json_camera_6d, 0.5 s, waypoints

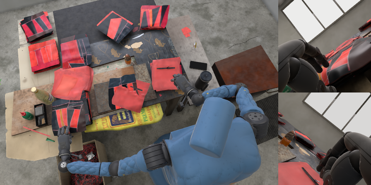R 222 -80 1245, -30 -22 93, -43 -84 -33, 0, tips 24 44 81, 24 48 124, 6 44 75, -13 40 67. L -453 253 1225, -14 -36 92, 18 91 38, 40, tips 17 -19 124, 26 -76 125, 6 -75 125, -15 -74 121. Camera 1267, -2 -36 -93
{"right": {"position": [0.222, -0.080, 1.245], "rotation": [-0.850, 0.502, -0.159, -0.432, -0.838, -0.335], "gripper": 0.000, "thumb": [0.024, 0.044, 0.081], "index": [0.024, 0.048, 0.124], "middle": [0.006, 0.044, 0.075], "ring": [-0.013, 0.040, 0.067]}, "left": {"position": [-0.453, 0.253, 1.225], "rotation": [0.975, -0.215, 0.064, 0.176, 0.909, 0.378], "gripper": 0.040, "thumb": [0.017, -0.019, 0.124], "index": [0.026, -0.076, 0.125], "middle": [0.006, -0.075, 0.125], "ring": [-0.015, -0.074, 0.121]}}

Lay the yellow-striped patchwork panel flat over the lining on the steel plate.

{"right": {"position": [0.222, -0.080, 1.245], "rotation": [-0.850, 0.502, -0.159, -0.432, -0.838, -0.335], "gripper": 0.000, "thumb": [0.023, 0.044, 0.080], "index": [0.024, 0.047, 0.124], "middle": [0.006, 0.044, 0.075], "ring": [-0.013, 0.040, 0.067]}, "left": {"position": [-0.455, 0.246, 1.232], "rotation": [0.974, -0.216, 0.063, 0.176, 0.909, 0.378], "gripper": 0.023, "thumb": [0.017, -0.026, 0.124], "index": [0.025, -0.064, 0.125], "middle": [0.006, -0.064, 0.125], "ring": [-0.015, -0.064, 0.121]}}
